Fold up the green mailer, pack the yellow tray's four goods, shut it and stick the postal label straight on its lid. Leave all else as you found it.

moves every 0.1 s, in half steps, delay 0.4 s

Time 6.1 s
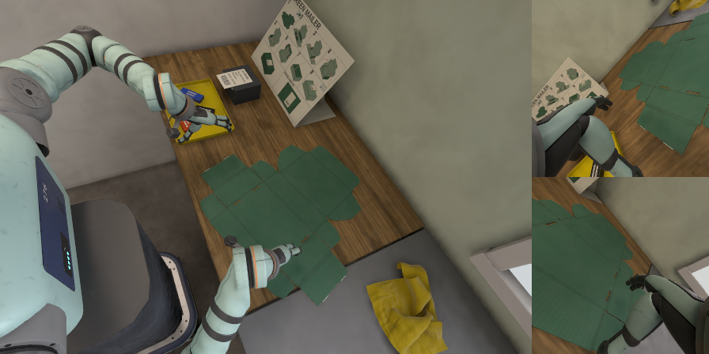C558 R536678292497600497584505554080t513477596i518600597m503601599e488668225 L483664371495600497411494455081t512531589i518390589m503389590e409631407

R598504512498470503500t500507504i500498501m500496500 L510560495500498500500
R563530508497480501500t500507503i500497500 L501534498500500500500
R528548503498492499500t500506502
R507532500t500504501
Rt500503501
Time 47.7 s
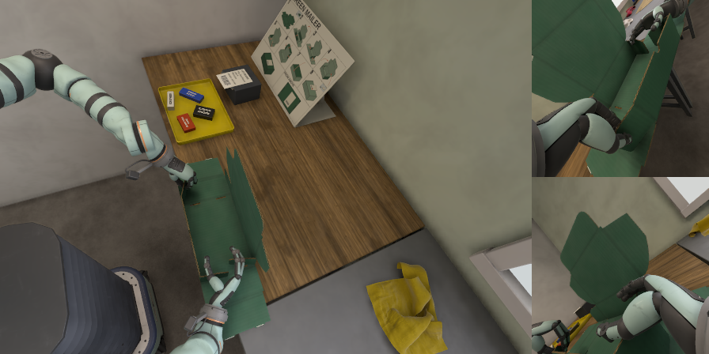C558 R496678293461500592592490538055t518507606i518574606m506576606e430678204 L467684345500600500403500525000t513467604i516457604m504458605e383628388

Rm498502499 L511498481500550500500
Ri500501500 L510498480500548500500
Rt496497499 L510496480500548500500
Rm497502500 L508498479500550500500
L507498476500550500500
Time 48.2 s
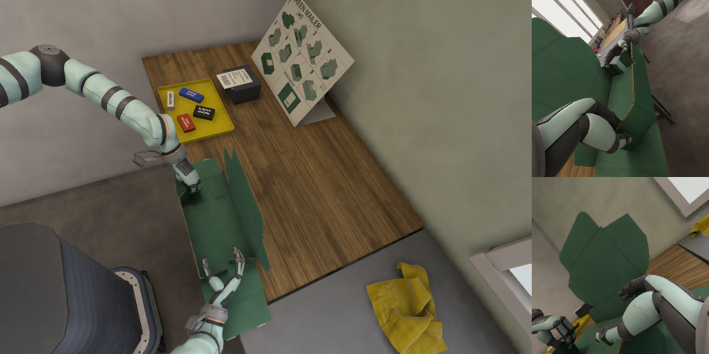C558 R496678294461500592592490538061t517504605i518578605m506577606e430678204 L471684341500600500425500566000t513467604i516457604m504458605e390625387

L504498482501538498500
L501498491
Rt495498500 L499498497502504501500
hold
L501498498
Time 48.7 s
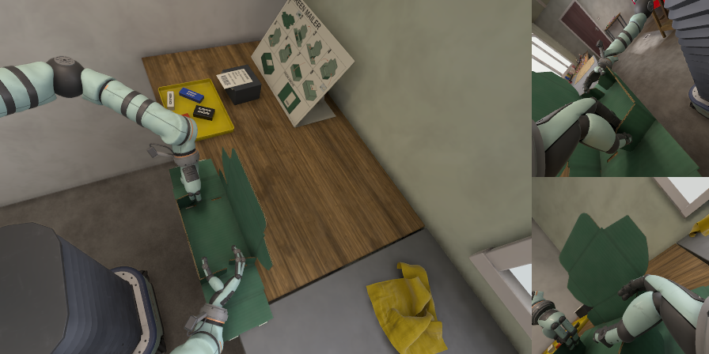C558 R496678294461500592592490538063t518502605i518578606m506578605e430678204 L473684336501600499460501592000t513467604i516457604m504458605e399628382

Ri500501500
L499498502500490500500t501487495i501507497m500504498
L496498507500476500500t499500500i500500501m500501500
L491498511500464500500t500501500i500499500m500499500
L487498513500456500500t500501500i499499500m500498500
L487498513500452500500t500501499i499498499m500497499
